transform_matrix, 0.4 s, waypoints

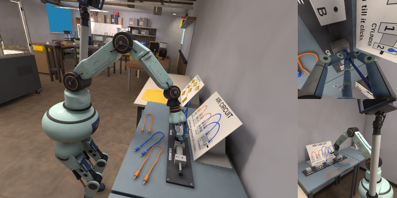R 595 -229 86, 29 -35 -89, 56 -69 46, 6, tips 0 -10 146, 11 6 146, -9 5 145. Base. Camera 351 -835 572, 7 91 -41, 99 -3 10
matrix: 0.776 0.557 0.294 0.595 0.630 -0.691 -0.354 -0.229 0.006 0.461 -0.888 0.086; gripper: 0.006; thumb: 0.000 -0.010 0.146; index: 0.011 0.006 0.146; middle: -0.009 0.005 0.145
base: 0.000 0.000 0.000

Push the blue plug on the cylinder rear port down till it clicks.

matrix: 0.776 0.558 0.294 0.595 0.631 -0.691 -0.354 -0.229 0.006 0.461 -0.888 0.072; gripper: 0.003; thumb: 0.000 0.007 0.136; index: -0.010 -0.006 0.131; middle: 0.010 -0.006 0.131
